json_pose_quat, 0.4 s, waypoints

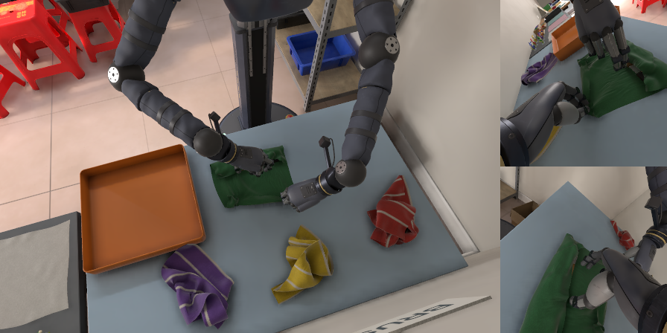R 434 -168 34, 3 1 -100, 16 99 2, 69, tips 15 5 125, 24 88 125, 6 89 125, -10 40 65, -21 39 59. L 561 -71 21, -13 0 -99, -1 100 0, 0, tips 19 -53 122, 23 -69 125, 6 -55 124, -10 -43 56, -22 -42 50. Base. Camera 829 -262 847, -44 10 -89, 28 96 -3
{"right": {"position": [0.434, -0.168, 0.034], "rotation": [0.016, 0.079, 0.997, 0.008], "gripper": 0.069, "thumb": [0.015, 0.005, 0.125], "index": [0.024, 0.088, 0.125], "middle": [0.006, 0.089, 0.125], "ring": [-0.010, 0.040, 0.065], "little": [-0.021, 0.039, 0.059]}, "left": {"position": [0.561, -0.071, 0.021], "rotation": [0.064, 0.005, -0.998, 0.001], "gripper": 0.000, "thumb": [0.019, -0.053, 0.122], "index": [0.023, -0.069, 0.125], "middle": [0.006, -0.055, 0.124], "ring": [-0.010, -0.043, 0.056], "little": [-0.022, -0.042, 0.050]}, "base": [0.000, 0.000, 0.000]}

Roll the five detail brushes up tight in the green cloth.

{"right": {"position": [0.430, -0.166, 0.050], "rotation": [0.000, 0.160, 0.987, 0.001], "gripper": 0.072, "thumb": [0.015, 0.004, 0.124], "index": [0.024, 0.090, 0.125], "ring": [-0.010, 0.041, 0.066]}, "left": {"thumb": [0.017, -0.060, 0.118], "index": [0.023, -0.066, 0.124], "middle": [0.005, -0.050, 0.122], "ring": [-0.011, -0.043, 0.055], "little": [-0.021, -0.041, 0.051]}}
